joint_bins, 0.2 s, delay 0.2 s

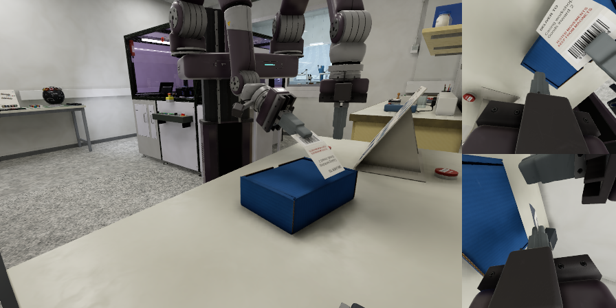R joints -21 25 85 61 1 -51 -90, 506 -24 175, 82 29 -50, 47 17 87, 0. L joints -14 46 30 72 0 32 -28, 496 79 168, 0 0 -100, -68 -73 0, 0. Torso joints 848. Base. Camera 942 -332 283, -91 30 -28, 31 95 -2

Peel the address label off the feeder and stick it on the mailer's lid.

128 132 129 126 128 125 128 0 129 131 128 126 128 127 184 0 128 128 128 128
